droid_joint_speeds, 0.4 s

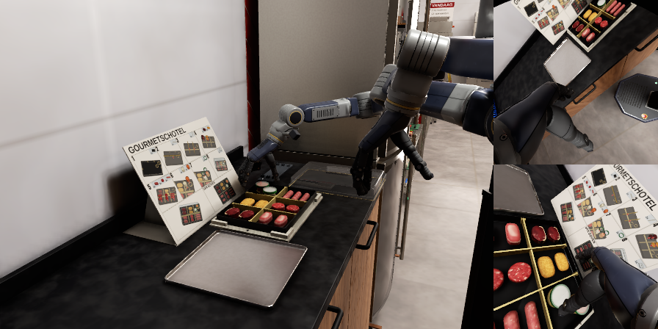R joints 79 73 -94 93 70 -50 4, 510 -363 78, 0 0 -100, 98 21 1, 96, tips 15 -12 123, 23 106 124, 6 105 126, -10 41 65, -22 39 60. L joints -61 98 58 125 -100 -114 -100, 303 185 272, -30 22 -93, -76 53 37, 96, tips 15 12 123, 21 -106 124, 4 -106 125, -13 -107 122, -28 -104 102. Torso joints 670. Base. Camera 624 888 549, -5 -95 -31, -100 7 -3

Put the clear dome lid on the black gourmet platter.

[0.07, -0.01, -0.02, 0.11, -0.13, -0.02, 0.18, 0.22, 0.000, 0.041, 0.002, 0.000, -0.037, 0.003, 0.000, -0.033, -0.002, 0.000, 0.000, 0.000, 0.000, 0.000, 0.000, 0.00, 0.00, 0.00, 0.00, 0.00, 0.00, 0.00, 0.00, 0.000, 0.000, 0.000, 0.000, 0.000, 0.000, 0.000, 0.000, 0.000, 0.000, 0.000, 0.000, 0.000, 0.000, 0.000, 0.000, 0.000, 0.000, 0.000]
